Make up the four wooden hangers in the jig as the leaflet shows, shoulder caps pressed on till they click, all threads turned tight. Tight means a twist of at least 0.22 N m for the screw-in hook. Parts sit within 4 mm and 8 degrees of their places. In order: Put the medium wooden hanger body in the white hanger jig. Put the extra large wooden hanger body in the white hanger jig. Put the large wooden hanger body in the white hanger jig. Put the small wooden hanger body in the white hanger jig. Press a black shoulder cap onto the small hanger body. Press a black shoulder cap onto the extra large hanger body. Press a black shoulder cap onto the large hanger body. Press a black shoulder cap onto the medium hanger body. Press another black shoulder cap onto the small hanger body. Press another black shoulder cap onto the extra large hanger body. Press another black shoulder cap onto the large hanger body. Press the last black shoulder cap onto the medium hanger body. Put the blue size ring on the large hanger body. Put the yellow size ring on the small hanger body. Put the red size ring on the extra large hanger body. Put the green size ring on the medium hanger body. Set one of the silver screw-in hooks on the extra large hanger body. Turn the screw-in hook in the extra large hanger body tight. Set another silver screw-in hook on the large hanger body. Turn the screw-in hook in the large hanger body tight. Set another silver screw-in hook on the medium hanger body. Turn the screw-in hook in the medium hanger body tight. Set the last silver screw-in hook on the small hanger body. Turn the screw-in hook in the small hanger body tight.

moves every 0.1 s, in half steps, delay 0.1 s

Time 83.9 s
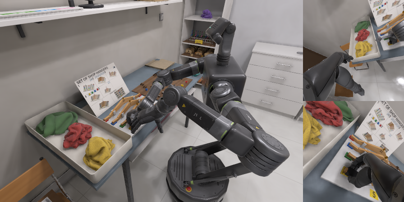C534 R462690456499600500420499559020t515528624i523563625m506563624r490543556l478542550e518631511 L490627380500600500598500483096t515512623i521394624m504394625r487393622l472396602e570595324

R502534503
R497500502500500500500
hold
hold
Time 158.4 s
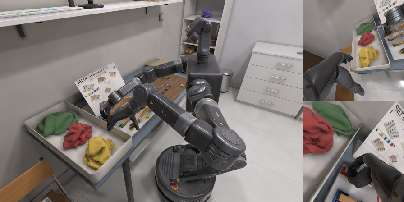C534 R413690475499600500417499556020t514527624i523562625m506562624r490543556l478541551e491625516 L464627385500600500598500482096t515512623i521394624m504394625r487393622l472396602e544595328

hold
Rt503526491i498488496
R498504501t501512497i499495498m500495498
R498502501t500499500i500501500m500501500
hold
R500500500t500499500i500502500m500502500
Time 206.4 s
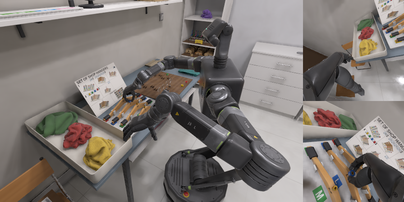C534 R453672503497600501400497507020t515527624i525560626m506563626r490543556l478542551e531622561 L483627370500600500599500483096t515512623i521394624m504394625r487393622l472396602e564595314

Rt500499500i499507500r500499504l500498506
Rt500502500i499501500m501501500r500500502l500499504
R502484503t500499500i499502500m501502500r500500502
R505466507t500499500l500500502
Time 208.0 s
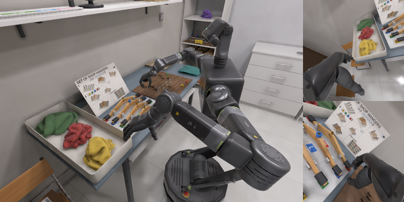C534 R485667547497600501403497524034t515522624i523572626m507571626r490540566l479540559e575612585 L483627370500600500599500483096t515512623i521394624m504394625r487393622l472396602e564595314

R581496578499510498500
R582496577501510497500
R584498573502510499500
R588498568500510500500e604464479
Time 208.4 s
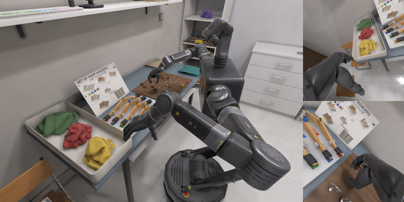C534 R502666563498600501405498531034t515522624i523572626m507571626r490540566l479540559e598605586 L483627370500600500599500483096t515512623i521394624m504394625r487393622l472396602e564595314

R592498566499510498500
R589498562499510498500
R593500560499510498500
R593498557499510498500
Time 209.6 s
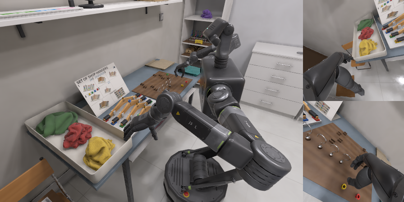C534 R562670598499600500414499551034t515522624i523572626m507571626r490540566l479540559e645582560 L483627370500600500599500483096t515512623i521394624m504394625r487393622l472396602e564595314

R529558514499506498500
R512546506500504500500
R504526502
R499510498
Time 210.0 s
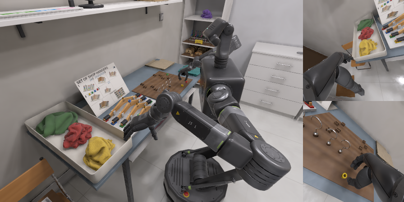C534 R570681602500600500417500555034t515522624i523572626m507571626r490540566l479540559e645586561 L483627370500600500599500483096t515512623i521394624m504394625r487393622l472396602e564595314

R497500499
hold
hold
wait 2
R496498498
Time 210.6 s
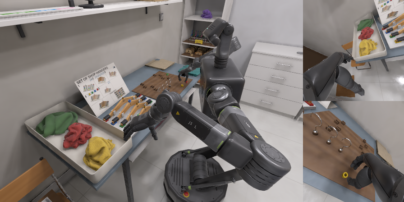C534 R570683602500600500417500555034t515522624i523572626m507571626r490540566l479540559e646587561 L483627370500600500599500483096t515512623i521394624m504394625r487393622l472396602e564595314

hold
hold
hold
R499520498
R499542498500502500500
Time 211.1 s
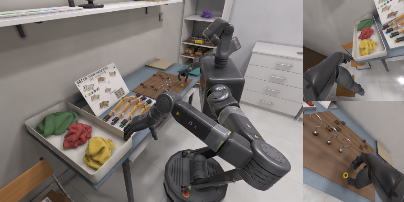C534 R570682601500600500417500555034t515522624i523572626m507571626r490540566l479540559e646588561 L483627370500600500599500483096t515512623i521394624m504394625r487393622l472396602e564595314

R499552498
R498548501t500503500i500496500m500496500
R497534499t500505500i500494500m500494500
R500518500i500494500m500494500
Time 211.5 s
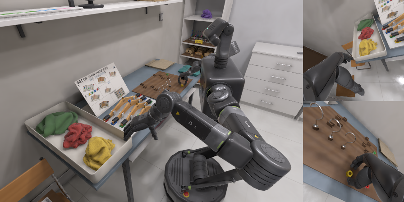C534 R570692601500600500417500556033t515523624i523571626m507570626r490540566l479540559e646597562 L483627370500600500599500483096t515512623i521394624m504394625r487393622l472396602e564595314

R499506498t500504500i500494500m500494500
Rt500504500i500494500m500494500
Rt500504500i500494500m500494500
Rt500504500i500494500m500494500
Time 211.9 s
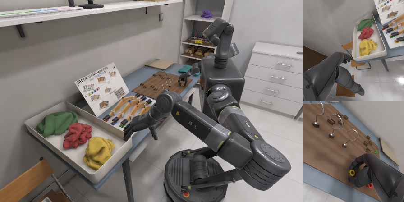C534 R570695601500600500417500556019t515528624i523563626m507562626r490540566l479540559e646599563 L483627370500600500599500483096t515512623i521394624m504394625r487393622l472396602e564595314

Rt500499500i500494500m500499499
Rt500503499i500498499m499497498
Rt501511497i499496498m499494497r500500499l500500499
Rt501519495i499494497m499492497r500500497l500500497
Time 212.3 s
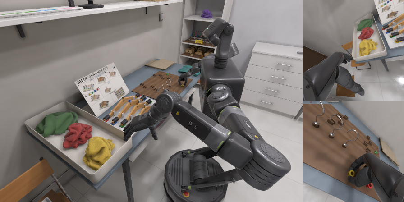C534 R570695601500600500417500556016t515528625i524558626m506559625r490540566l479540559e646599563 L483627370500600500599500483096t515512623i521394624m504394625r487393622l472396602e564595314

Rt501517495
R498488501r500500497
R498466501i498493498m500492497r500500497l501501498
R493438497i498491497l501501498e503452491
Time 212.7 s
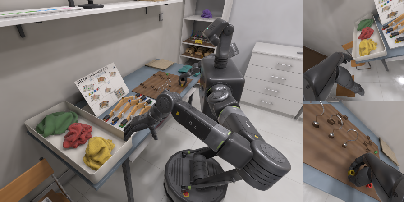C534 R570694601500600500417500556012t515531624i524558626m506559625r490540563l479540556e646598563 L483627370500600500599500483096t515512623i521394624m504394625r487393622l472396602e564595314

R484416494r500500497l501501498e503442486
R466408487t501515495m500491496r500500497l500500498e499450488
R445412480t502517495i498490496l500500498e495470496
R425426472t502519494i497489496m500490496r500501498l500500498e488496511
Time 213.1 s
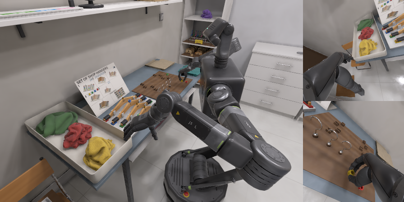C534 R565676600500600500417500556012t515531624i524558626m506559626r490540559l479541553e646587560 L483627370500600500599500483096t515512623i521394624m504394625r487393622l472396602e564594314

R411448467e472516529
R401464462r499501499l500501499e456528545
R396478458r499501499l500501499e441534555
R398486454e432534557
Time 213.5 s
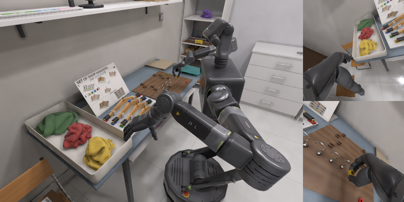C534 R547666592500600500417500556012t515531624i524558626m506559626r490541557l479541552e638592569 L483627370500600500599500483096t515512623i521394624m504394625r487393622l472396602e564595314

R401494452e422534556
R400498447r500501499e411534554
R400498443
R405498439
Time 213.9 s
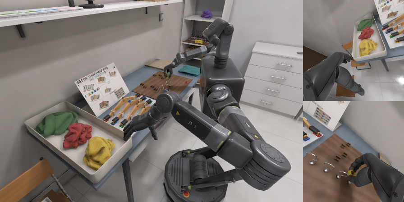C534 R529665583500600500417500556012t515531624i524558626m506559626r490542557l478542551e625597578 L483627370500600500599500483096t515512623i521394624m504394625r487393622l472396602e564594314

R410498433
R416498427
R420498419
R426498415
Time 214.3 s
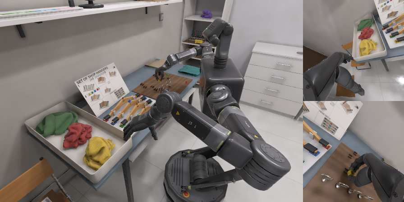C534 R510664569500600500417500556012t515531624i524558626m506559626r490542556l478542551e603603586 L483627370500600500599500483096t515512623i521394624m504394625r487393622l472396602e564595314

R433500410
R441500407e385520492
R449498402
R456496397
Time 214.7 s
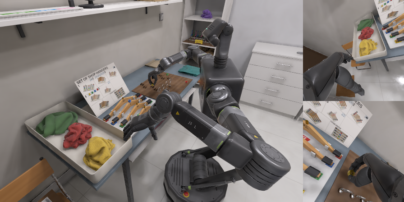C534 R496665551500600500417500556012t515531624i524558626m506559626r490542556l478542551e578609586 L483627370500600500599500483096t515512623i521394624m504394625r487393622l472396602e564595314

R462500395
R468500393
R474498392e394514449
R478498391e397512440
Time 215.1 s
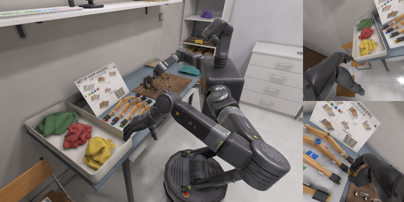C534 R487664529500600500417500556012t515531624i524558626m506559626r490542556l478542551e555614579 L483627370500600500599500483096t515512623i521394624m504394625r487393622l472396602e564595314

R481498392e403512433
R487498390e406514424
R489498389e413514417
R490498395e423502417
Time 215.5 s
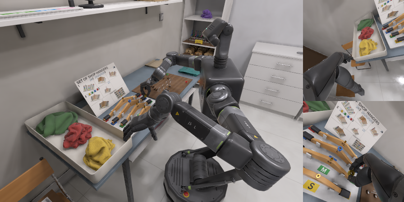C534 R483664506500600501417500556012t515531624i524558626m506559626r490542556l478542551e534616565 L483627370500600500599500483096t515512623i521394624m504394625r487393622l472396602e564595314

R492498408e434478426
R496502435e453470443
R497510461497500499500e472478463
R500512483e487490482
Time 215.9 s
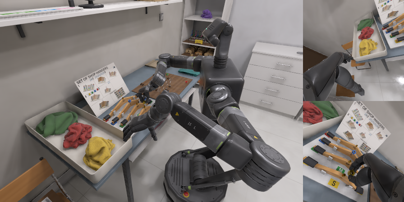C534 R481664486500600501417499556012t515531624i524558626m506559626r490542556l478542551e520613549 L483627369500600500599500483096t515512623i521394624m504394625r487393622l472396602e564595314

hold
hold
hold
hold
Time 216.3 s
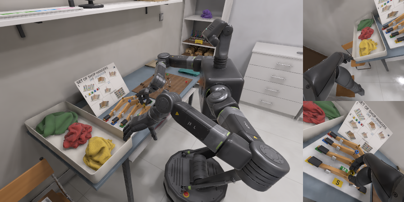C534 R481666484500600500417500556012t515531624i524558626m506559626r490542556l478542551e519612547 L483627370500600500599500483096t515512623i521394624m504394625r487393622l472396602e564595314

hold
hold
R502500503
hold
hold
R501498502
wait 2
R501500502501500502500
